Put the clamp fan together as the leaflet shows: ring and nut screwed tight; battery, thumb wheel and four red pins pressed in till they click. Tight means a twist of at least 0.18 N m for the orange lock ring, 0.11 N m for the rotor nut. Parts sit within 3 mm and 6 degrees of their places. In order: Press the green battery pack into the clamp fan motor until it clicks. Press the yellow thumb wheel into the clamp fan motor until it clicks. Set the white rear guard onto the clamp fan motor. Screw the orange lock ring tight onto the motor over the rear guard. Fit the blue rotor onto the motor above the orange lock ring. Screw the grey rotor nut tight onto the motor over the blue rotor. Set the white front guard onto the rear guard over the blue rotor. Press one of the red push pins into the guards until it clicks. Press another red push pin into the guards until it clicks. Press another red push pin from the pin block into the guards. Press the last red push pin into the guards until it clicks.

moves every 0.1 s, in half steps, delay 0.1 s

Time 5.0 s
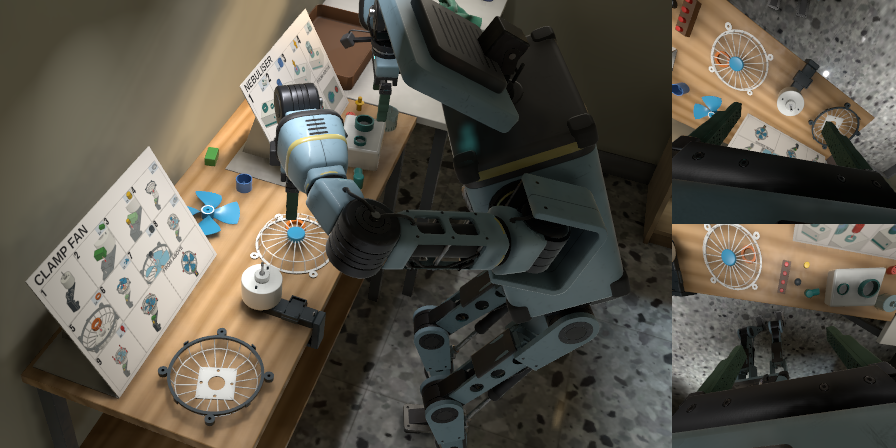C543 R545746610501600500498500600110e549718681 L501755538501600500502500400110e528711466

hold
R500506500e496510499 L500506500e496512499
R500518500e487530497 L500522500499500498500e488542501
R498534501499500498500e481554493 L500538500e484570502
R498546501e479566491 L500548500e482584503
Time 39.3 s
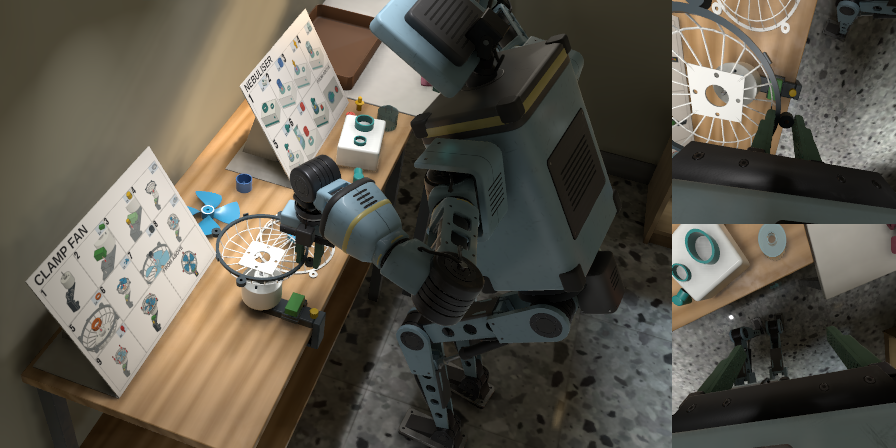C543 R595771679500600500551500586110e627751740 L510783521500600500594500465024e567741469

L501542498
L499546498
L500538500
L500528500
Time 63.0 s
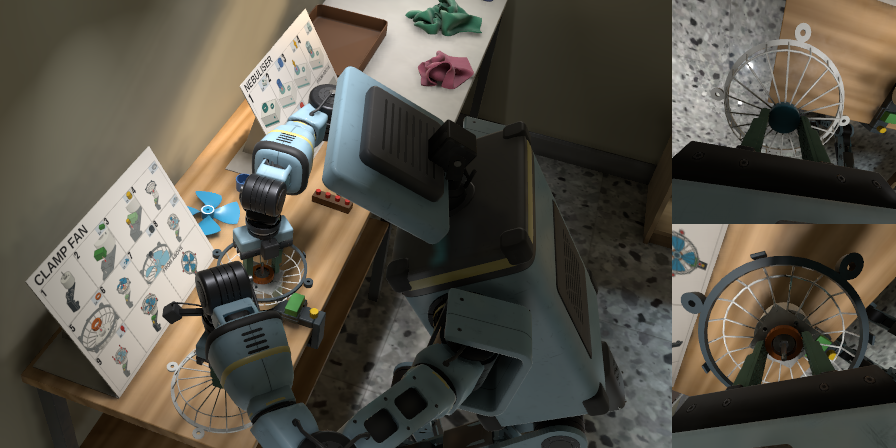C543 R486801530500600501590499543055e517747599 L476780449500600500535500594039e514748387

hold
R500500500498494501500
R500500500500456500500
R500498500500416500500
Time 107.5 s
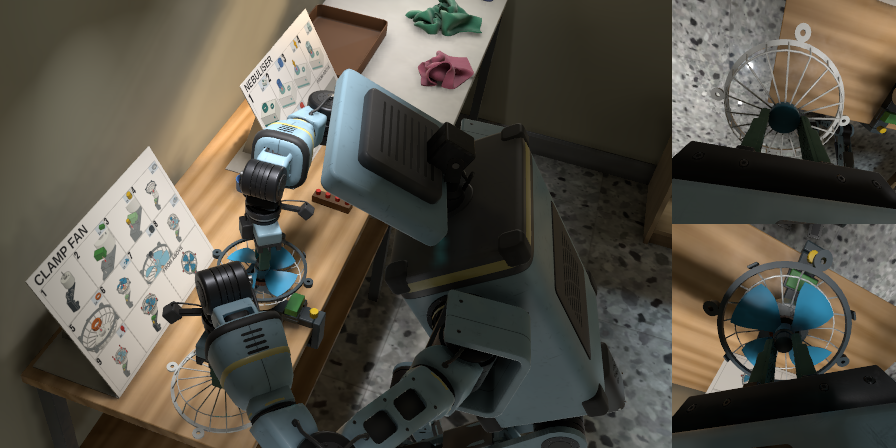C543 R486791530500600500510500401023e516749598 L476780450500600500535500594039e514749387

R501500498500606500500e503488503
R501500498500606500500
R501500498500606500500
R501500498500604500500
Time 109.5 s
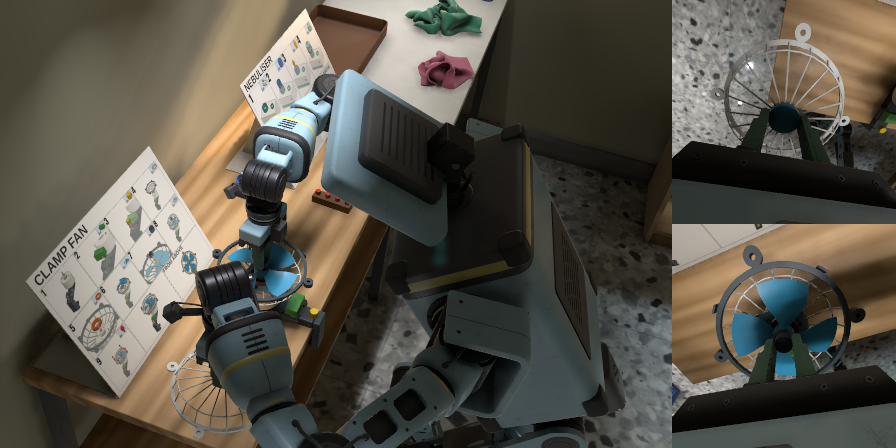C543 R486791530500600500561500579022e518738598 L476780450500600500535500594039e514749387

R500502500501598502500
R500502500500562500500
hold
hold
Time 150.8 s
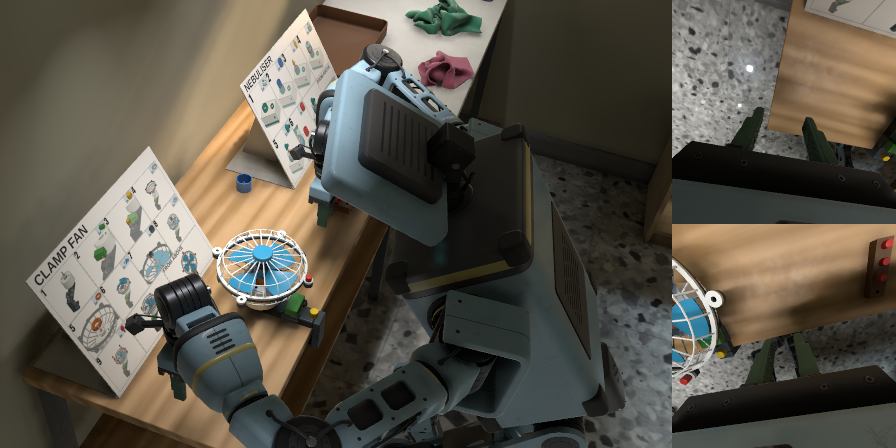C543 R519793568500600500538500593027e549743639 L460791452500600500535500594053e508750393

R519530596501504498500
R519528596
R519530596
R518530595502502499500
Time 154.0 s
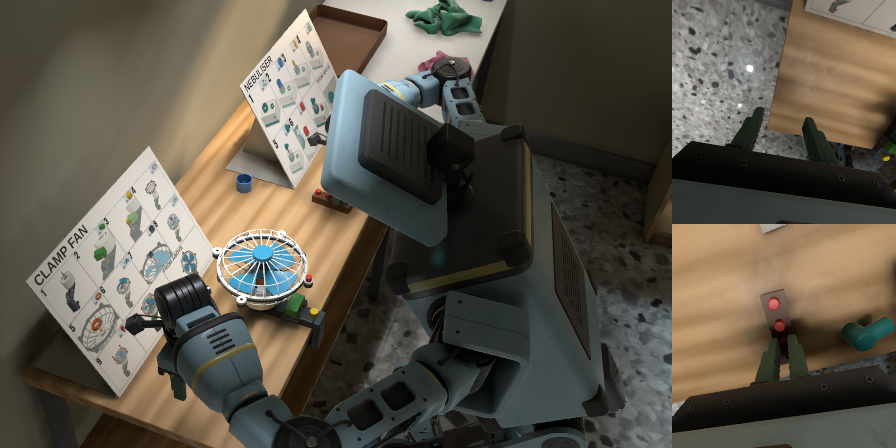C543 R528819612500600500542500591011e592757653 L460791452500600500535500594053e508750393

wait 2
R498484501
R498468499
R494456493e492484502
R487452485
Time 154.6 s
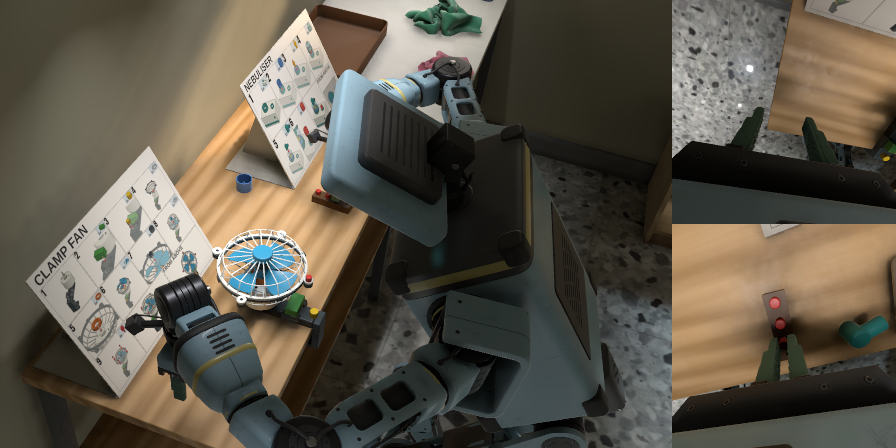C543 R528815612500600500542500591011e591756653 L460791452500600500535500594053e508750393

R467454464500498500500
R448458442
R437462431500498500500
R434466427500498500500
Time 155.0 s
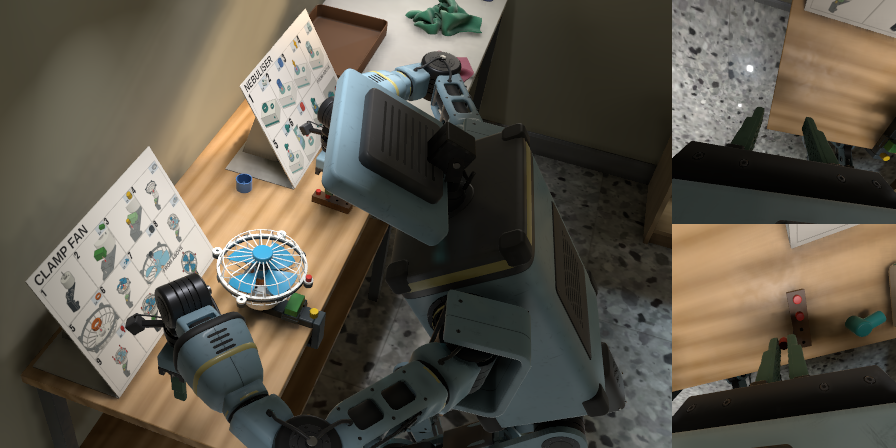C543 R520805602500600500541500591011e575752651 L460791452500600500535500594053e508750393

R433466425e397472465
R435466425
R435466425499498502500
R435468425
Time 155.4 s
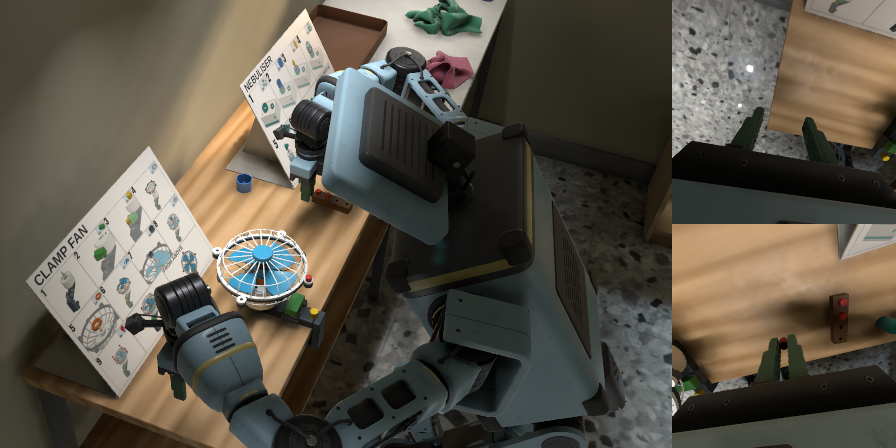C543 R505797586500600500540500592011e553747642 L460791452500600500535500594053e508749393

R434466427500496500500e419476440
R434466427e424472436
R435466425e428476431
R435466425499498502500e434480427
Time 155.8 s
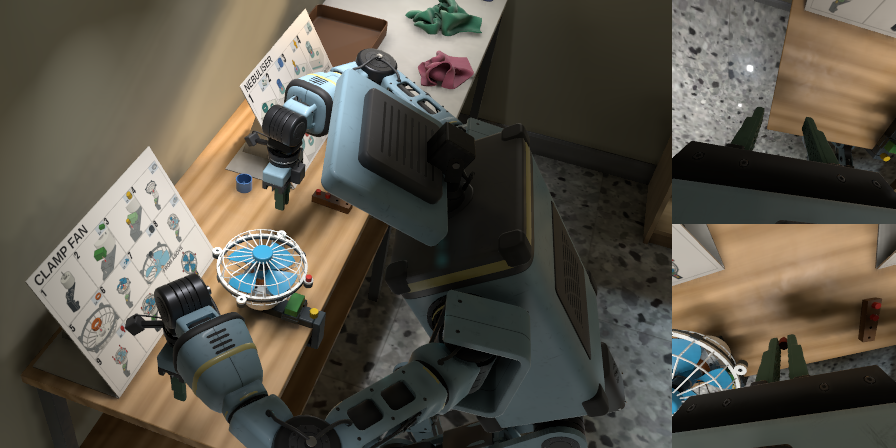C543 R491790570501600500538499593011e536742628 L460791452500600500535500594053e508750393

R436468427e441478425
R434468427
R434472427500498500500
R435478425
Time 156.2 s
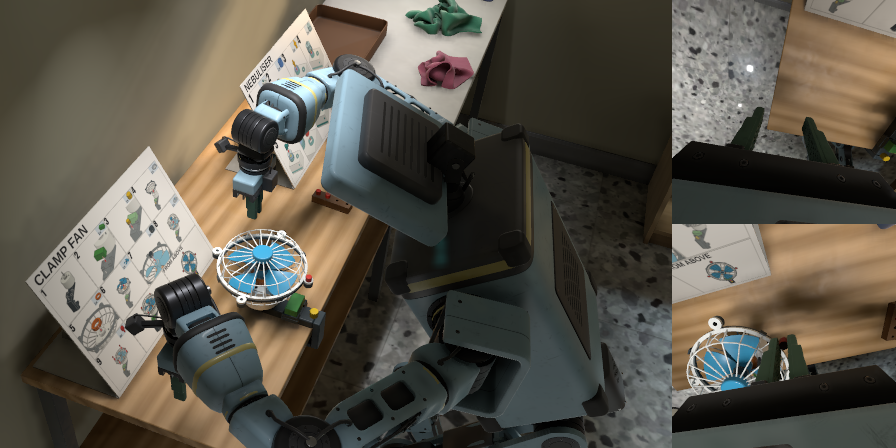C543 R477783554500600500537500593011e524738610 L460791452500600500535500594053e508750393

R438494428501498502500
R444512435501498502500
R461526457
R479530479
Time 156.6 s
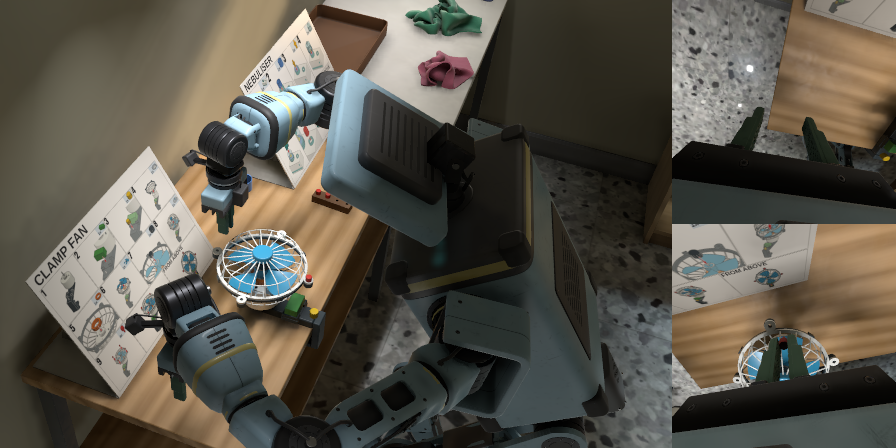C543 R464782540501600500535500594011e516739593 L460791452500600500535500594053e508750393

R492522494
R498508499500498500500
hold
R500500500
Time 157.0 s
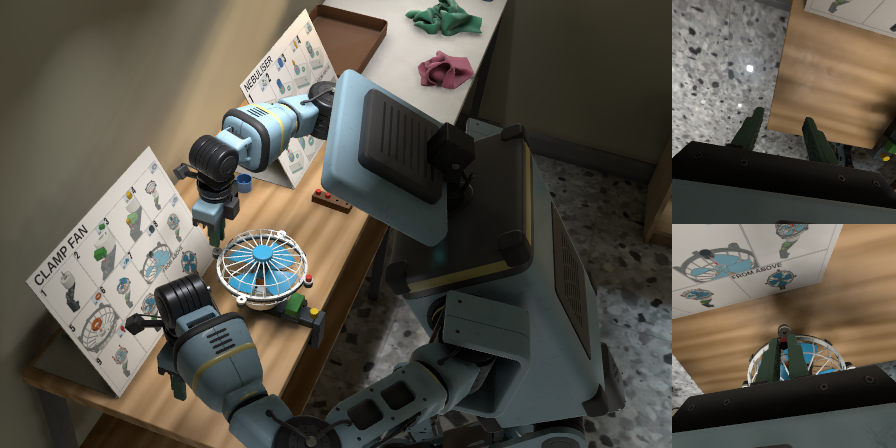C543 R462786538500600500535500594011e516741592 L460791452500600500535500594053e508750393

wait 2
R501500502
R501500502
R501500502
hold
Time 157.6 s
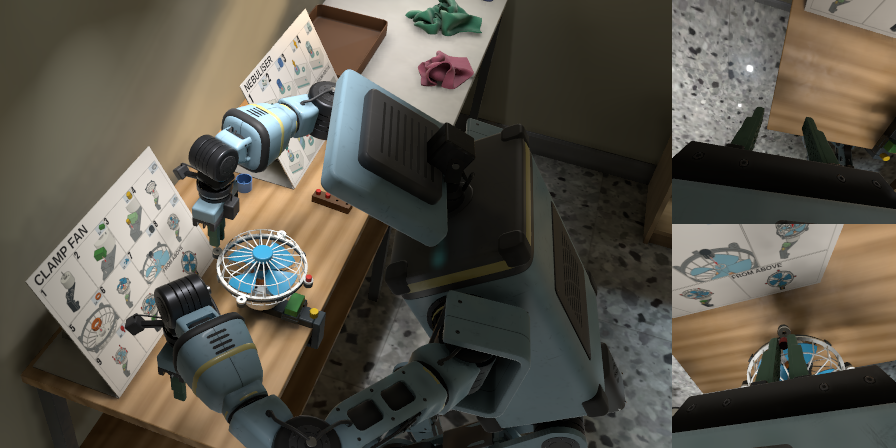C543 R462786538500600500535500594011e516741592 L460791452500600500535500594053e508750393

hold
hold
R500512500
R501522502e502504506
R501524502
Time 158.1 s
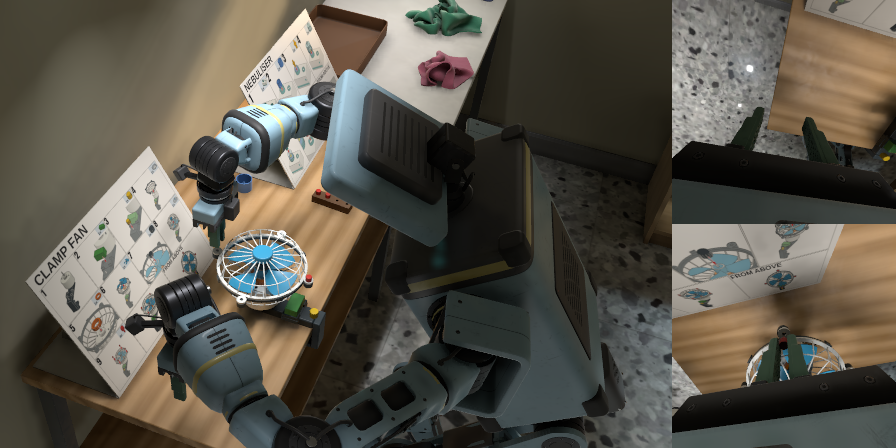C543 R462788539500600500535500594011e516741592 L460791452500600500535500594053e508750393

R500516500
hold
R499502498
R499504498
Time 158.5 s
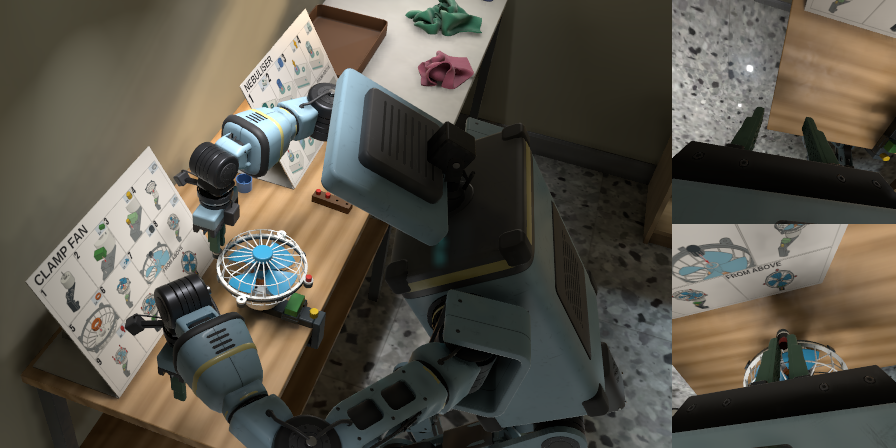C543 R462790538500600500535500594011e516742593 L460791452500600500535500594053e508750393

R500510500500500500500
R500516500
R501518502
R501520502
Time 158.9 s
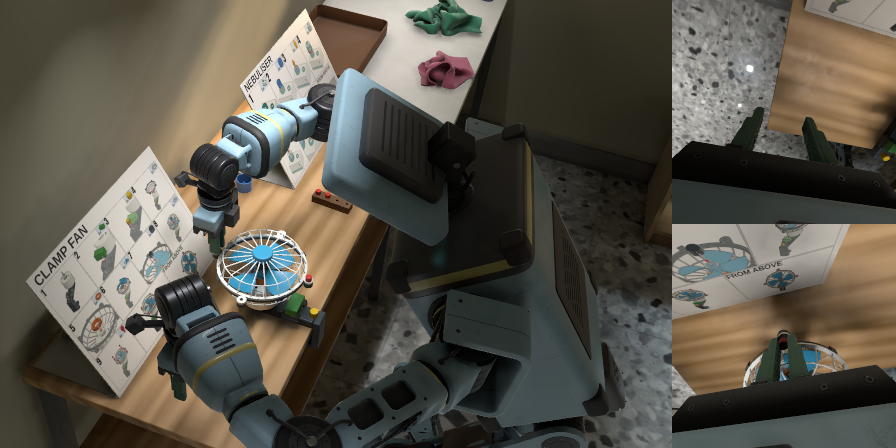C543 R462791538500600500535500594011e516743593 L460791452500600500535500594053e508750393

R500524500
R500522500
hold
R501512502
R501506502
R501502502
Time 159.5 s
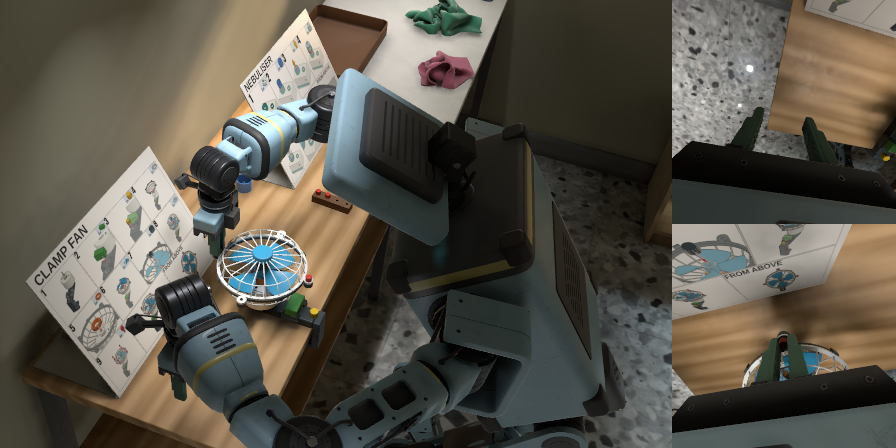C543 R462792538500600500535500594011e515743593 L460791452500600500535500594053e508750393

R500498500
hold
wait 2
R501500502500500500513
hold
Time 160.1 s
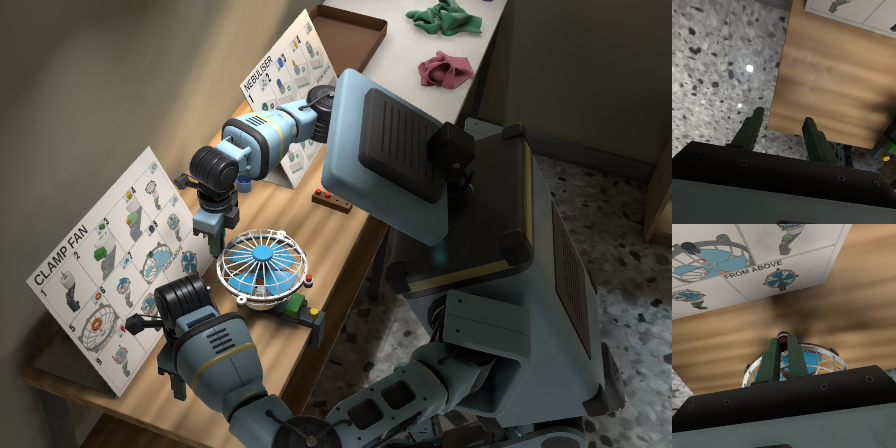C543 R462792538500600500535500594014e515744593 L460791452500600500535500594053e508750393

hold
hold
R499498498
R500480500
R503462503500500500503
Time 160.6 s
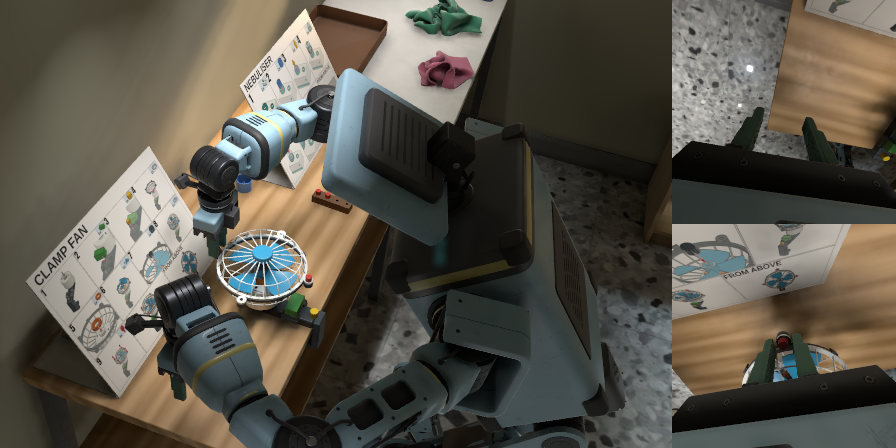C543 R462792538500600500535500594024e515743593 L460791452500600500535500594053e508750393

R516458527500498500500
R533466551500496500500e525478557
R547484572500494500500e535488581
R554500582500494500500e542498588
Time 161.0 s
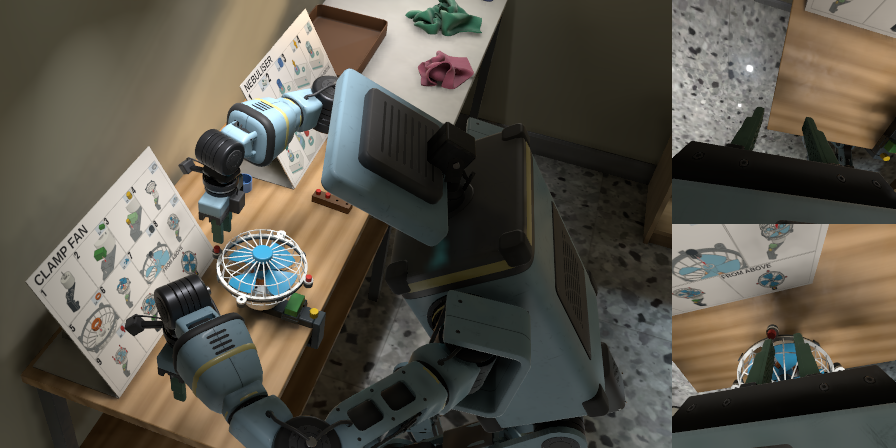C543 R467784546500600500533500595027e520739604 L460791452500600500535500594053e508750393

R557514584500496500500e548508590
R557522584500496500500e554516589
R557528584499494498500e556516580
R557530584501494498500
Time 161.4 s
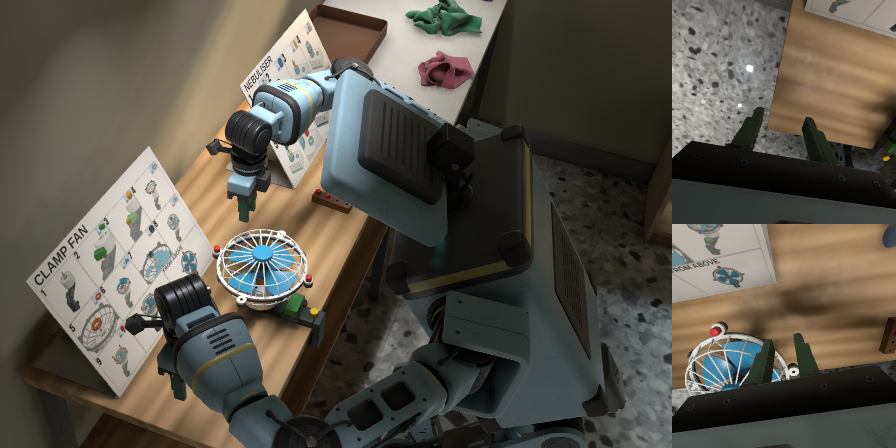C543 R480787564499600500529500596027e532742623 L460791452500600500535500594053e508750393

R556528582502494499500
R556528582500494500500
R555528584499494498500
R555530584
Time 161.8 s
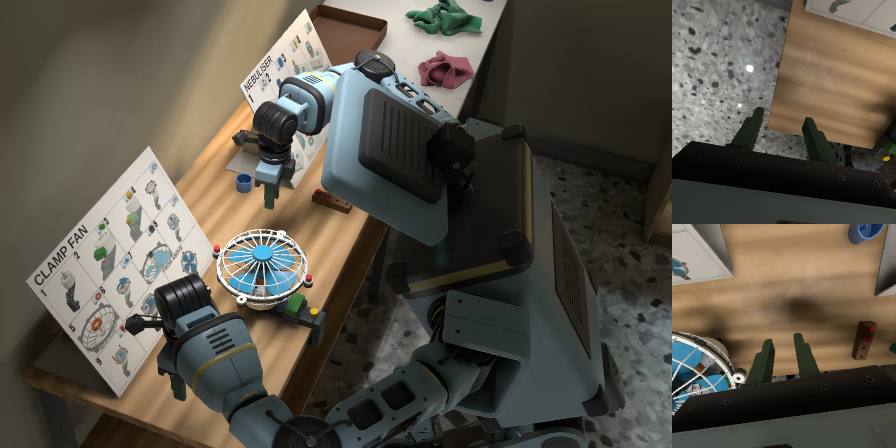C543 R492794582499600500524500597027e547747638 L460791452500600500535500594053e508750393

R556528582501496498500
R556528582502494499500e585514544
R556528582500494500500e590512539
R554528582500494500500e593514534
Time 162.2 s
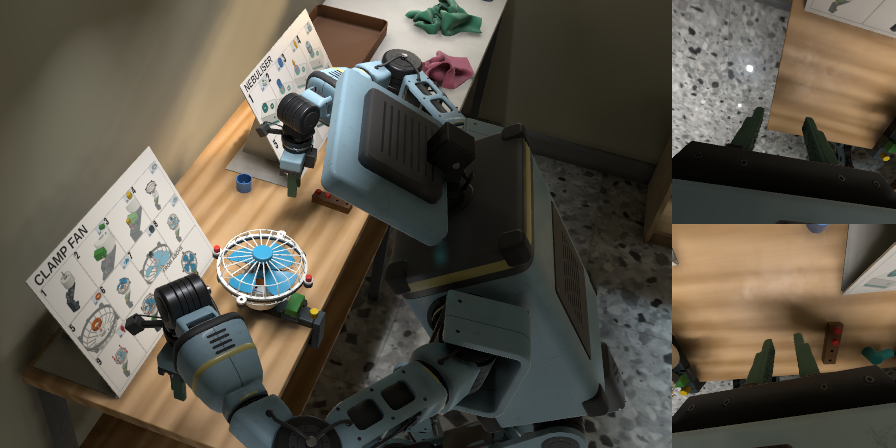C543 R504800600500600500521500598027e566750648 L460791452500600500535500594053e508750393

R551528579
R547528570501496498500
R534528548501496498500
R520528526
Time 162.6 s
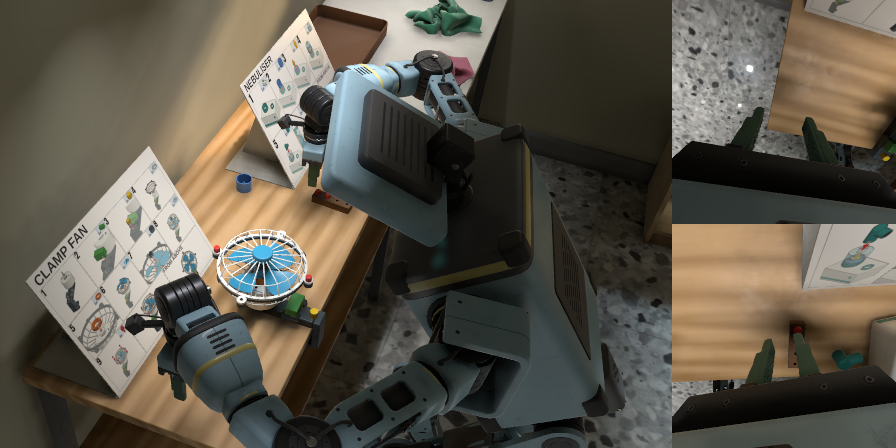C543 R515807615500600500517500598027e582754653 L460791452500600500535500594053e508750393

R507518510500498500500
hold
hold
hold
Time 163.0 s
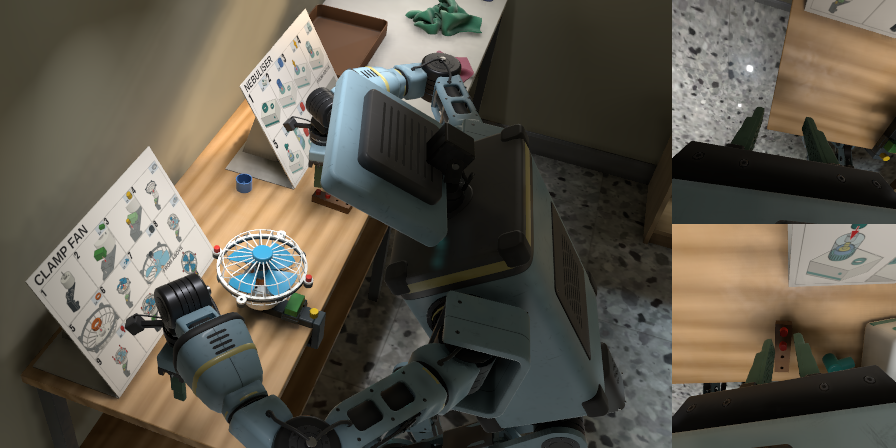C543 R516810618500600500516500599027e584755653 L460791452500600500535500594053e508750393

hold
hold
hold
R499498498
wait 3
R500514500
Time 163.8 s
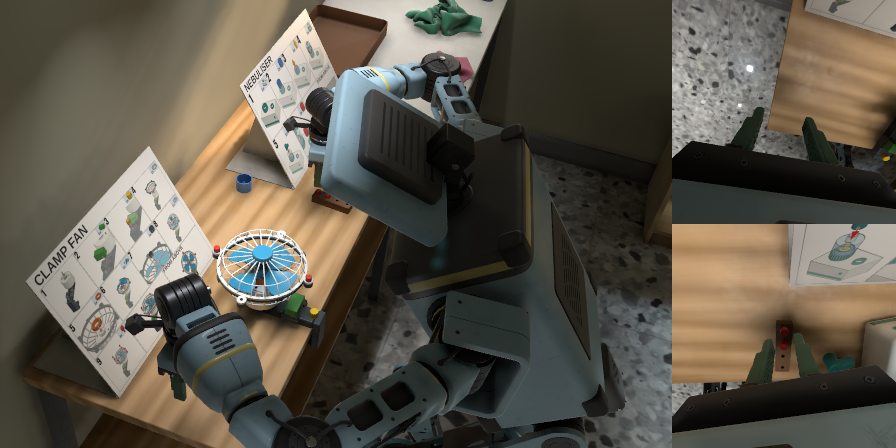C543 R516809617500600500516500599027e584755653 L460791452500600500535500594053e508750393

R500528500500502500500
R500536500
R500534500
R499530498
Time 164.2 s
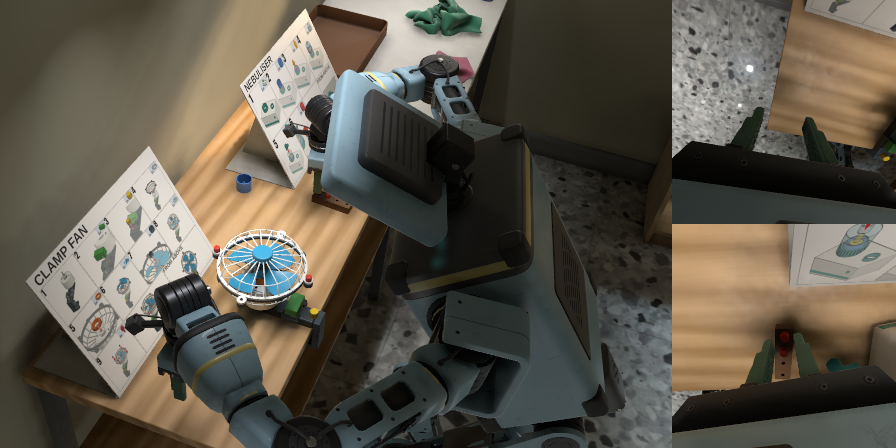C543 R516816617500600500517500598027e584756653 L460791452500600500535500594053e508750393

R499524498
R500514500
hold
hold
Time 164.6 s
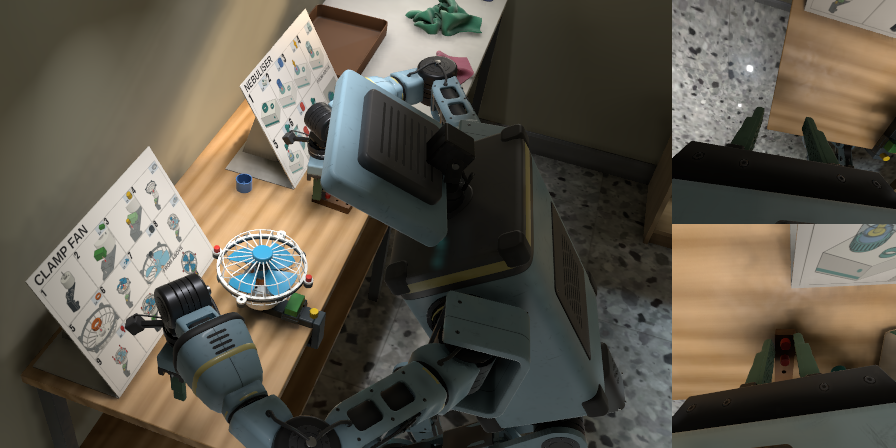C543 R516819617500600500517500598027e583757653 L460791452500600500535500594053e508750393

R500500500500500500473
hold
hold
hold
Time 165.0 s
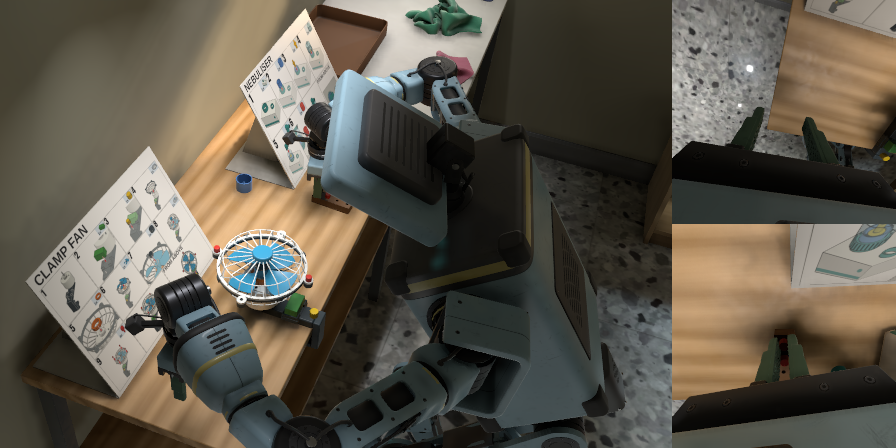C543 R516819617500600500517500598011e583757653 L460791452500600500535500594053e508750393

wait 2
R500484500
R500468500500498500500
R499460496500492500500
R495458491500482500500
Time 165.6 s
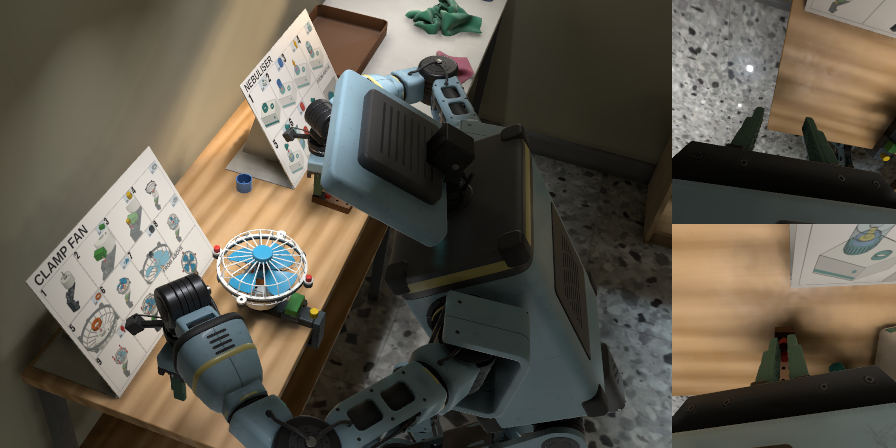C543 R516815617500600500516500599011e583756653 L460791452500600500535500594053e508750393

R490460474500472500500
R485464454500466500500e460482492
R481468441499464498500
R477470434499464498500
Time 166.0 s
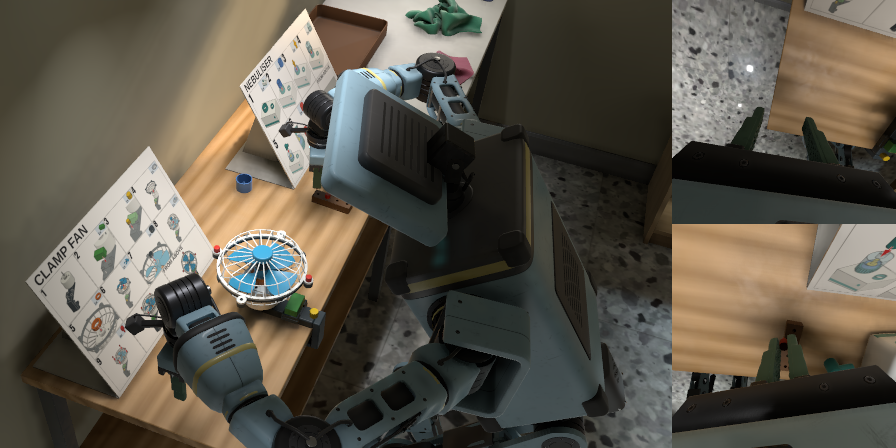C543 R514807610500600500494500600011e576753651 L460791452500600500535500594053e508750393

R477472432500464500500
R477472432500462500500
R479472433500462500500
R477472434500464500500e441480475
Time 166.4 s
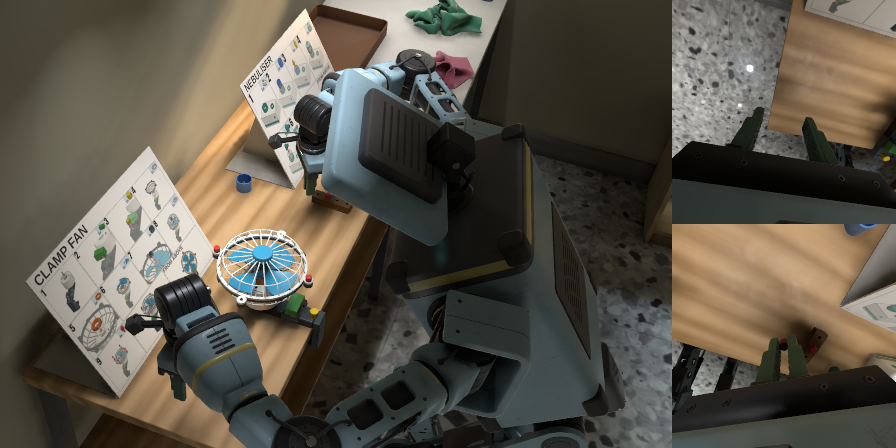C543 R509800595500600500467500594011e562750647 L460791452500600500535500594053e508750393

R477472432498464501500e439478469
R478472431498462501500e442480464
R479472433500462500500e442484464
R477472434500462500500e443482460
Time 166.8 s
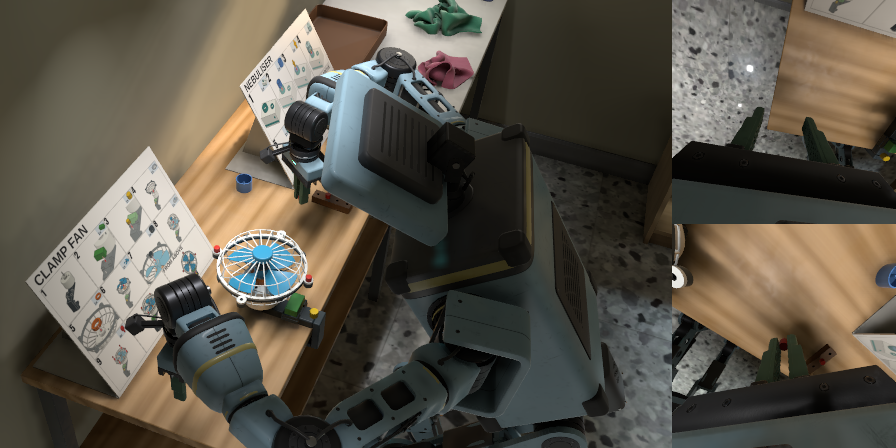C543 R504794581500600500442500581011e549746639 L460791452500600500535500594053e508750393

R477472434499464498500e444480456
R477472434500464500500
R479472433498462501500
R479472433498462501500
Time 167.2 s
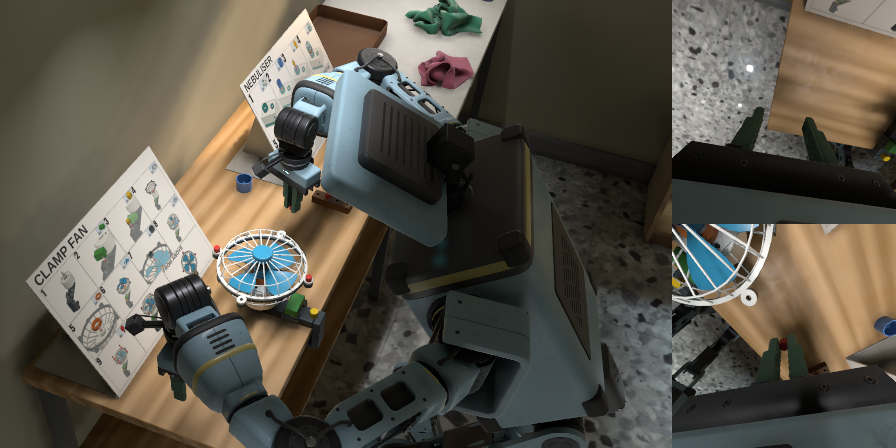C543 R499788566500600500421500562011e538742629 L460791452500600500535500594053e508750393

R481478439500466500500
R483488449500468500500
R489502468500474500500
R496514487500482500500
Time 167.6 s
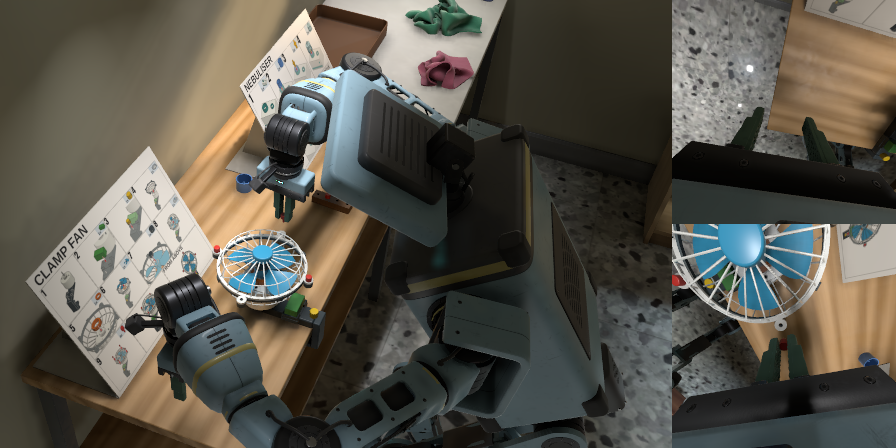C543 R495784554500600500408500540011e530741621 L460791452500600500535500594053e508750393

R499512496
hold
hold
hold
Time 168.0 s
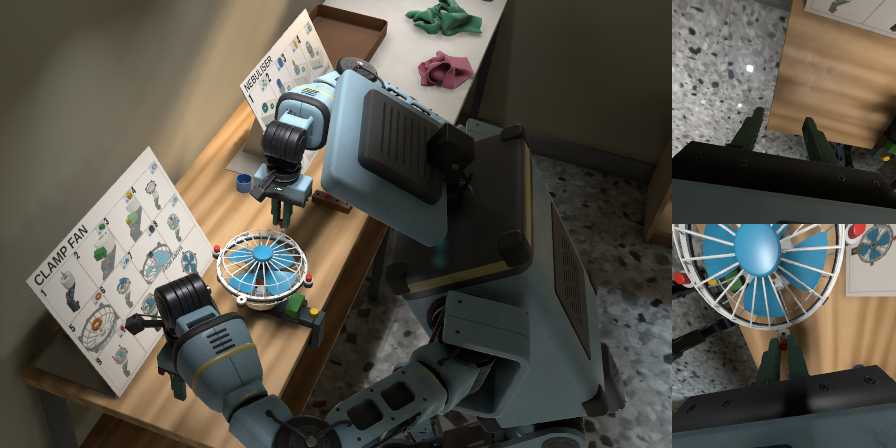C543 R495786553500600500406500535011e530742620 L460791452500600500535500594053e508750393

R502512499
R502522499e501504502
R502520499
R500514500
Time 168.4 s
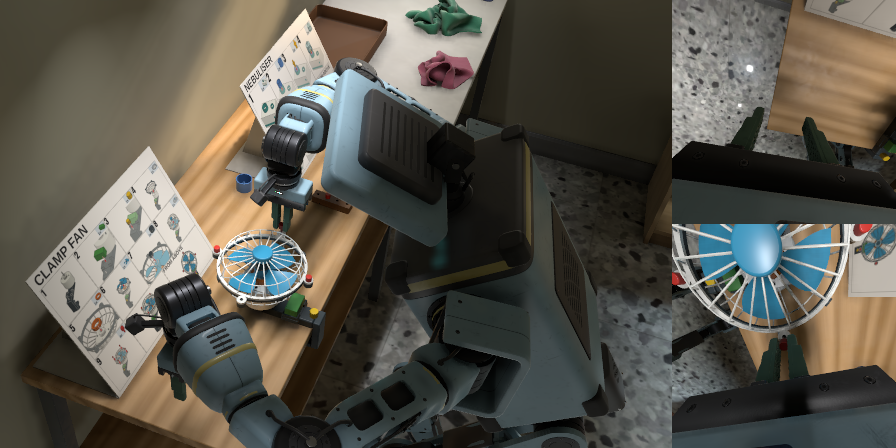C543 R495789553500600500406500535011e530742620 L460791452500600500535500594053e508750393

R500514500
R500514500
R502516499
R502518499
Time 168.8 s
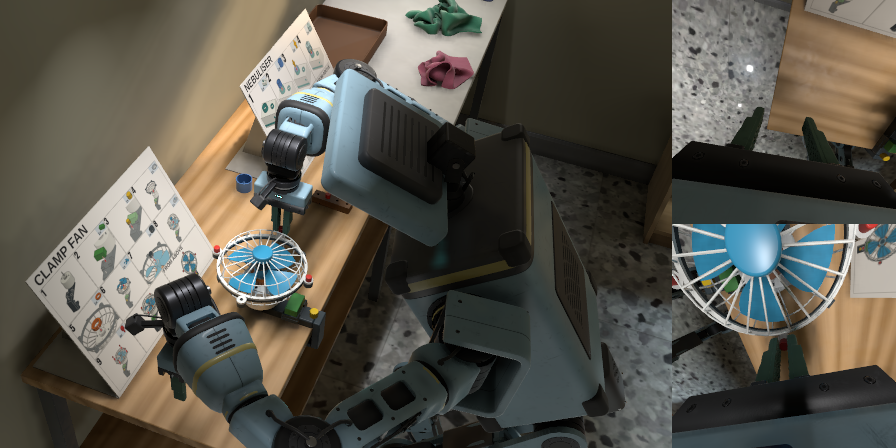C543 R495791553500600500406500535011e529744621 L460791452500600500535500594053e508750393

R502518499
R502522499
hold
hold
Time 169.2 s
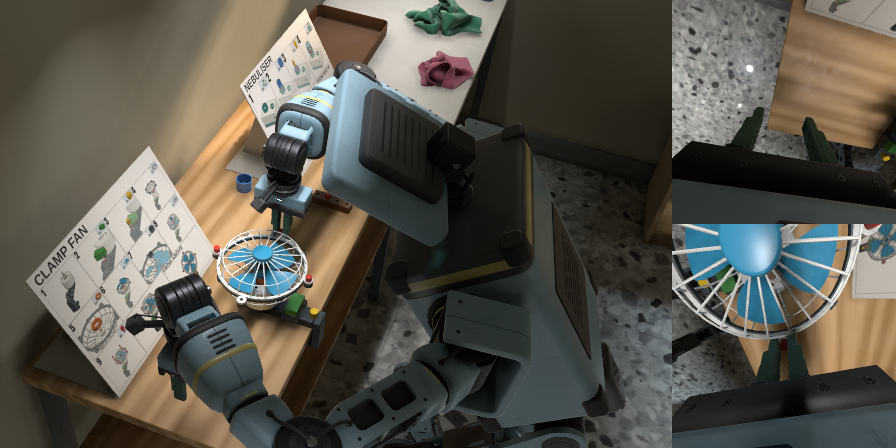C543 R495793553500600500406500535011e529745621 L460791452500600500535500594053e508750393

R502508499
R502504499
R502500499
R502496499
hold
hold
R502498499
R502500499500498500513
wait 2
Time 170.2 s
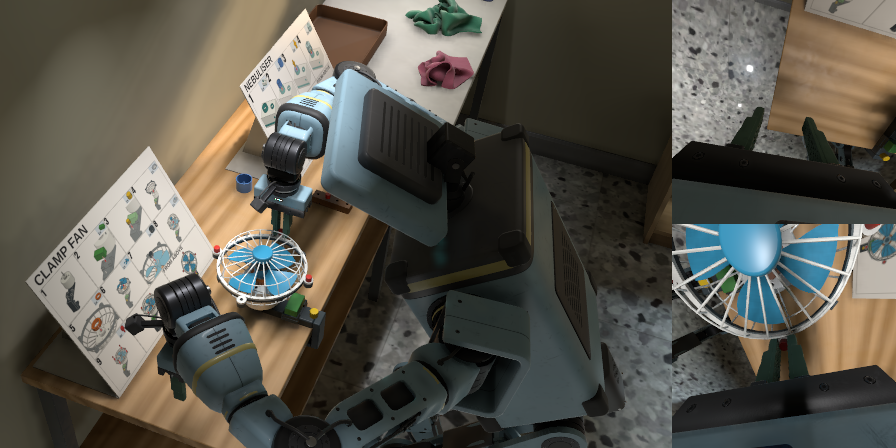C543 R495793553500600500406500534023e529745621 L460791452500600500535500594053e508750393

hold
R498496501
R500478500
R502462506500502500503
